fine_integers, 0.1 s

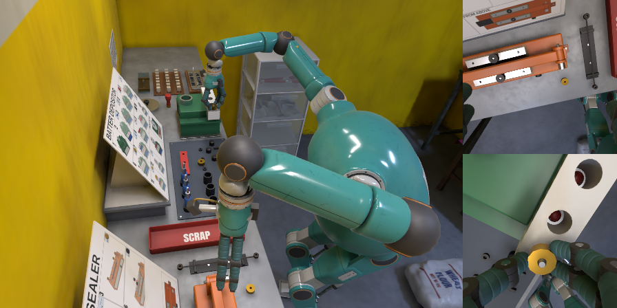R 520 -338 141, -1 0 -100, -67 -74 1, 18, tips 0 -18 145, 12 18 146, -12 17 147. L 394 464 301, 0 0 -100, 0 -100 0, 126, tips 0 75 145, 12 -74 147, -12 -74 147. Base. Camera 397 858 862, 2 -78 -63, -99 -8 7
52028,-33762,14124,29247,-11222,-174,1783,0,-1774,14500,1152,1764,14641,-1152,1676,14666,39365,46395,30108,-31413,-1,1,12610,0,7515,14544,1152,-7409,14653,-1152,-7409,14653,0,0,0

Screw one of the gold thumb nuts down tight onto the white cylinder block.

51997,-33743,14137,29254,-11209,-170,324,0,-569,14015,1151,782,14322,-1152,737,14360,39363,46405,30115,-31412,-1,-6,12610,0,7515,14544,1152,-7409,14653,-1152,-7409,14653,-5,1,-1
